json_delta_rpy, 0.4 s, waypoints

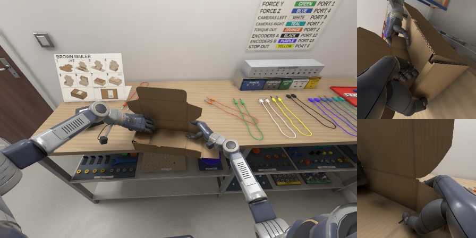R 601 -103 899, 37 69 -62, 84 5 55, 32, tips 26 27 122, 21 74 125, 4 72 125, -12 68 121, -28 70 110. L 605 129 929, 47 -15 -87, 23 97 -4, 51, tips 16 -22 124, 21 -87 125, 4 -89 125, -12 -88 122, -28 -87 109. Base. Head -5 44. Camera 112 -6 1470, 72 -6 -69, -9 -100 0

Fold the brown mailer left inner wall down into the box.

{"right": {"position": {"x": 1.0, "y": 1.5, "z": -7.3}, "rotation": {"roll": -0.6, "pitch": -0.3, "yaw": 0.0}, "grip": 0.42, "thumb": {"thumb_x": -10.8, "thumb_y": -9.3, "thumb_z": 1.9}, "index": {"index_x": 0.1, "index_y": -1.8, "index_z": -0.2}, "middle": {"middle_x": 0.0, "middle_y": 0.6, "middle_z": -0.5}, "ring": {"ring_x": 0.0, "ring_y": -0.2, "ring_z": -0.1}, "little": {"little_x": 0.2, "little_y": 0.5, "little_z": 0.0}}, "left": {"position": {"x": 6.6, "y": 0.5, "z": -8.8}, "rotation": {"roll": 2.3, "pitch": -3.5, "yaw": 1.4}, "grip": 0.31, "thumb": {"thumb_x": 0.0, "thumb_y": -11.9, "thumb_z": -2.5}, "index": {"index_x": 0.1, "index_y": 6.0, "index_z": -0.1}, "middle": {"middle_x": 0.0, "middle_y": 3.5, "middle_z": -0.6}, "ring": {"ring_x": 0.0, "ring_y": 1.7, "ring_z": 0.0}, "little": {"little_x": 0.0, "little_y": 1.5, "little_z": 0.0}}, "base": {"forward": 0.1, "left": -0.2, "turn_left": 0.0}}
